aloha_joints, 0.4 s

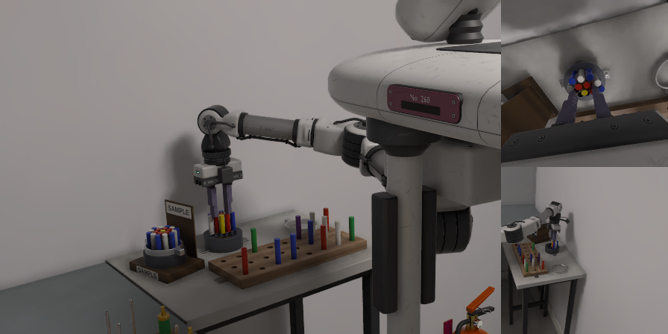R joints 19 100 -86 69 -82 98 -141, 840 169 93, 0 0 -100, 19 -98 0, 28. Torso joints 582. Camera -629 677 576, 90 -36 -24, -39 -92 -6
[0.333, 1.739, -1.495, 1.198, -1.437, 1.704, -2.454, 0.26, 0.582]

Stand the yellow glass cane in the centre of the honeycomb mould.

[0.382, 1.773, -1.456, 1.326, -1.395, 1.731, -2.364, 0.26, 0.582]
